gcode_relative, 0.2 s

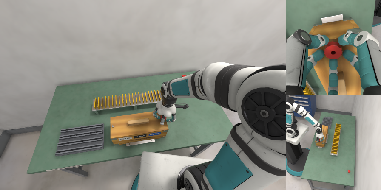R 384 116 159, 0 0 -100, -66 75 0, 38, tips 0 -27 146, 26 -8 146, 16 22 147, -16 22 146, -25 -8 147. Base. Camera 16 196 826, 61 7 -79, 12 -99 0

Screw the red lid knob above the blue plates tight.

G91 G1 X-0.3 Y0.0 Z-0.3 A0.5 B0.1 C22.7 S38.3
